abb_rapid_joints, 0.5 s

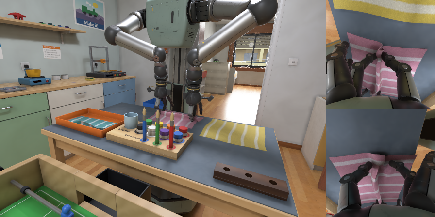R joints 68 -9 -115 93 -70 -20 4, 270 98 20, -5 -1 -100, -99 -15 6, 38, tips 0 -29 145, 23 101 131, 0 27 147, -23 103 129. L joints 73 61 -124 122 -54 -24 -26, 259 293 21, -15 -2 -99, 97 17 -15, 0, tips 0 9 146, 23 -78 145, 0 -8 147, -23 -78 145. Torso joints 848. Base. Camera 1027 662 318, -77 -56 -29, -59 80 2
T_ROB_R: MoveAbsJ [67.8,-9.4,-114.5,93.2,-70.1,-20.0,4.4], vmax, fine, tool0;
T_ROB_R: g_MoveTo 38.4;
T_ROB_R: Set_thumb [0.0,-28.8,144.5];
T_ROB_R: Set_index [23.0,100.7,130.9];
T_ROB_R: Set_middle [0.0,27.3,146.8];
T_ROB_R: Set_ring [-23.0,102.6,129.0];
T_ROB_L: MoveAbsJ [73.1,60.9,-123.9,122.2,-54.1,-23.7,-25.9], vmax, fine, tool0;
T_ROB_L: g_MoveTo 0.0;
T_ROB_L: Set_thumb [0.0,9.2,145.7];
T_ROB_L: Set_index [23.0,-78.1,144.8];
T_ROB_L: Set_middle [0.0,-8.0,146.9];
T_ROB_L: Set_ring [-23.0,-78.0,144.7];
Set_torso [848.2];
Set_base [0.0,0.0,0.0];

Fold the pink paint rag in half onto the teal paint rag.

T_ROB_R: MoveAbsJ [67.7,-9.5,-114.6,92.9,-70.0,-20.1,4.3], vmax, fine, tool0;
T_ROB_R: g_MoveTo 18.5;
T_ROB_R: Set_thumb [0.0,-20.1,144.9];
T_ROB_R: Set_index [23.0,103.4,129.3];
T_ROB_R: Set_middle [0.0,15.3,146.3];
T_ROB_R: Set_ring [-23.0,102.8,128.7];
T_ROB_L: MoveAbsJ [73.0,60.9,-123.9,122.1,-54.0,-23.7,-26.0], vmax, fine, tool0;
T_ROB_L: g_MoveTo 0.4;
T_ROB_L: Set_thumb [0.0,-9.4,136.3];
T_ROB_L: Set_index [23.0,-77.8,145.0];
T_ROB_L: Set_middle [0.0,18.1,132.7];
T_ROB_L: Set_ring [-23.0,-78.1,144.6];
